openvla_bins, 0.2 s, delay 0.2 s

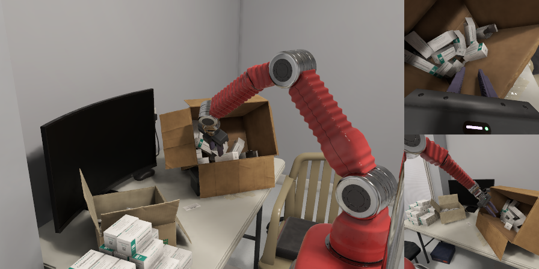R 63 68 1626, 13 54 83, 70 54 -46, 40. Camera 1490, 0 -95 -32

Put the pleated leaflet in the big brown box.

135 108 99 133 124 126 149
